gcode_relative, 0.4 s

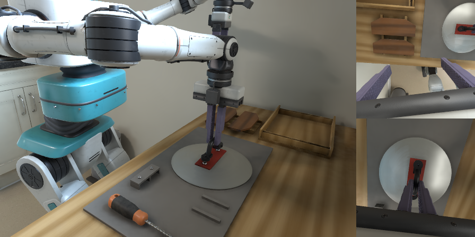R 492 -13 93, 1 0 -100, 98 -20 1, 13. L 431 256 275, 0 0 -100, 0 -100 0, 128. Base. Camera 600 -634 416, -31 87 -39, 94 35 3

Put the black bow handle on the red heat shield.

T1 G91 G1 X0.2 Y0.2 Z-9.7 A-0.1 B0.5 C-0.4 S0.4
